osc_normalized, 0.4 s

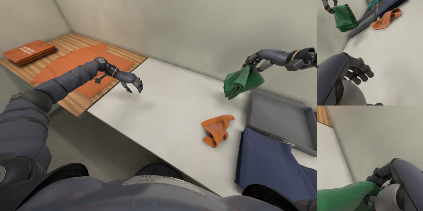R 593 -370 254, 30 15 -94, 84 42 34, 4, tips 15 43 122, 22 62 126, 4 62 126, -12 57 122, -27 57 109. L 559 196 87, -2 -31 -95, 7 95 -31, 50, tips 15 -14 125, 21 -79 126, 4 -80 126, -12 -80 122, -28 -82 110. Base. Head 6 54. Camera 124 8 563, 58 6 -81, 10 -100 0

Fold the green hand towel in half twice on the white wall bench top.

[-0.027, -0.395, 0.000, -0.006, 0.012, -0.243, 1.00, 0.000, 0.000, 0.000, 0.000, 0.000, 0.000, 0.000, 0.000, 0.000, 0.000, 0.000, 0.000, 0.000, 0.000, 0.000, 0.000, 0.000, 0.000, 0.000, 0.000, 0.000, -0.04, 0.000, 0.000, 0.000, 0.000, 0.000, 0.000, 0.000, 0.000, 0.000, 0.000, 0.000, 0.000, 0.000, 0.000, 0.000, 0.000, 0.000, 0.000, 0.000, 0.000]
